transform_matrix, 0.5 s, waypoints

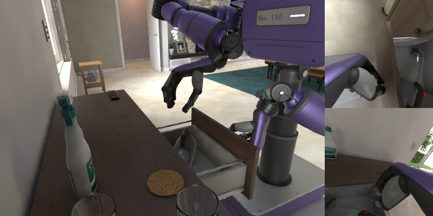R 647 -35 866, 36 9 -93, 75 -62 23, 42, tips 26 48 218, 37 116 219, 7 116 219, -22 117 213, -48 121 191. L 460 52 661, 59 -65 -48, 0 -59 81, 10, tips 26 -56 217, 27 -105 219, 12 -79 109, -18 -75 98, -39 -73 89. Camera 1015 727 1192, -33 -87 -37, -93 37 -5
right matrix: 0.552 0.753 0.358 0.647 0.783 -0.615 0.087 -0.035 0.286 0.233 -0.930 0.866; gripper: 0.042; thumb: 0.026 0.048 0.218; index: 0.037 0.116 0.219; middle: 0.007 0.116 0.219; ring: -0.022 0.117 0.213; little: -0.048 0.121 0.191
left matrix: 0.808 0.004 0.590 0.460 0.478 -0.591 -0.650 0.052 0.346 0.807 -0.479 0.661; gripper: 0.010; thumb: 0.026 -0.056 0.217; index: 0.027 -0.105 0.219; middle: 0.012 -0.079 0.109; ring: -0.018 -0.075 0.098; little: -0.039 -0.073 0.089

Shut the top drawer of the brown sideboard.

right matrix: 0.553 0.752 0.359 0.664 0.783 -0.617 0.087 -0.040 0.286 0.233 -0.929 0.882; thumb: 0.026 0.048 0.217; middle: 0.007 0.117 0.219
left matrix: 0.806 0.005 0.592 0.460 0.481 -0.587 -0.650 0.051 0.345 0.809 -0.476 0.661; gripper: 0.000; thumb: 0.032 -0.088 0.207; index: 0.033 -0.073 0.207; little: -0.038 -0.073 0.089
